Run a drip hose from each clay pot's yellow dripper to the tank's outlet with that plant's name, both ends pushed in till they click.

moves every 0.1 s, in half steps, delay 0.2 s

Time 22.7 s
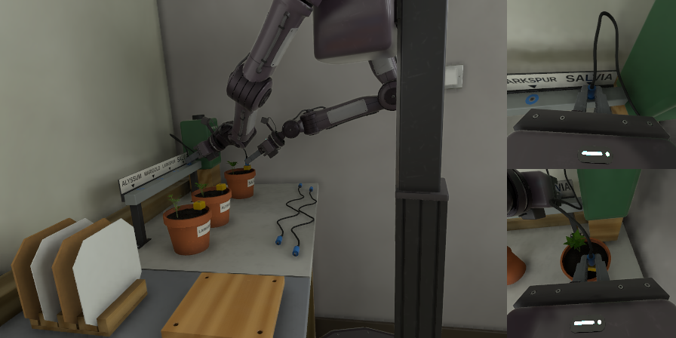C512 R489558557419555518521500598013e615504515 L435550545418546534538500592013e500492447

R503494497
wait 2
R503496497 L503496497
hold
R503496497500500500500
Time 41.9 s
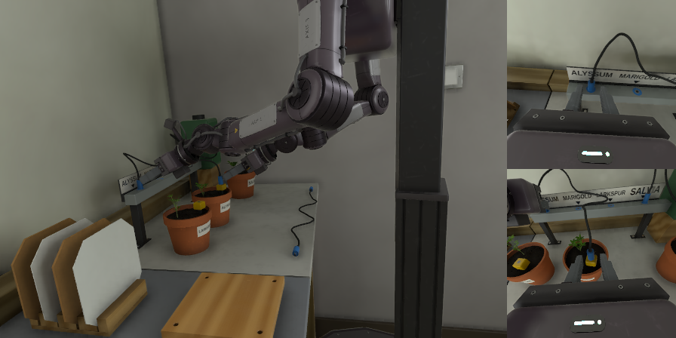C512 R479554488414548517519499598032e600508517 L427546462415548520525504597032e532501387

R549508519511484474500 L564506494474520487500
R543518527511484474500 L559514494474522487497
R539522533510484476500 L559518496475522485500
R537526534510484476500 L559520496475520485500
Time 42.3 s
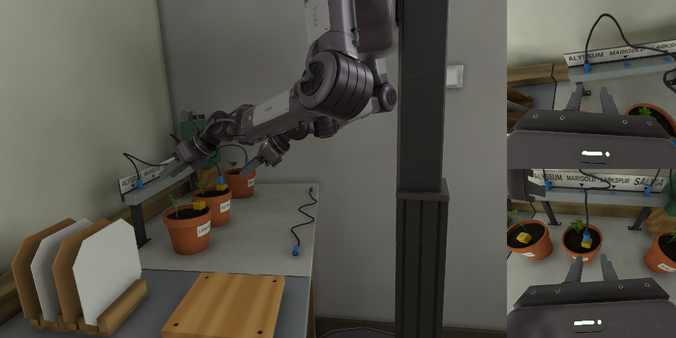C512 R490555492423562512506488599032e607506525 L441546460423560523540518590032e534496378

R538526537511484474500 L560520493474520487500e492480475
R538524539513484474500 L560520491474522487500
R540522539513484474500e506490541 L561520489475522485500
R542520539513484474500 L561518489475520485500
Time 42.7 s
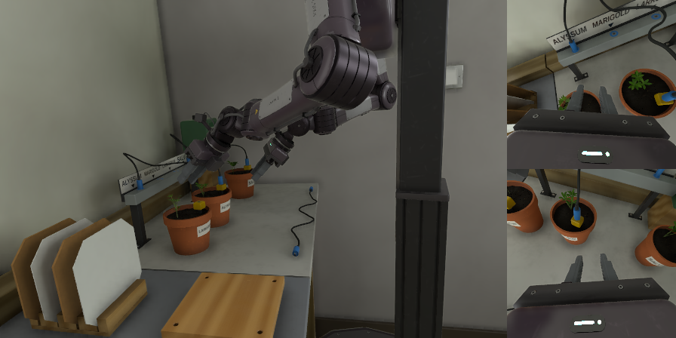C512 R498561499435575510491480598032e611504533 L453551459434572521557530577029e533491372

R543518540513484474500 L563518487474520487500
R545516540512484476500 L564516485474522487500
R545514540512484476500 L563516481475522485500
R548516539513486474500 L563518479475522485500
